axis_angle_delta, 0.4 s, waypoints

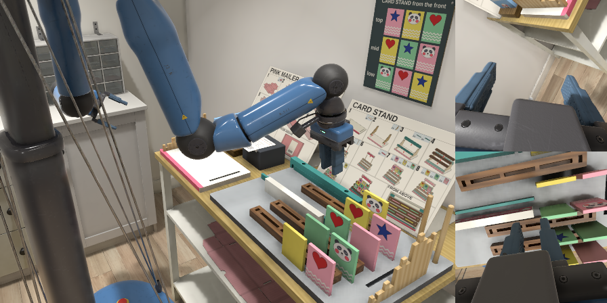R 431 -469 208, 16 -3 -99, -18 -98 0, 26. L 300 412 130, 71 -49 -50, -63 -14 -77, 94. Base. Camera -318 -932 666, 59 67 -44, 75 -66 -1

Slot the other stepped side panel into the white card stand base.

right position: -1.5 -15.3 -0.2; rotation: -0.50 0.76 0.42 0.2
left position: 0.0 0.0 0.0
base: 0.0 0.0 0.0
